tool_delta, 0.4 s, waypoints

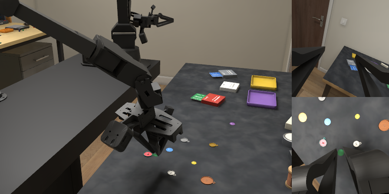R 19 385 598, 16 96 22, 76 2 -65, 13. L 112 227 1425, 99 8 -8, -8 -7 -99, 66. Camera 430, 0 39 92, 100 1 0

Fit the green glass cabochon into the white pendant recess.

R489541516498492506498 L500500500500500500500
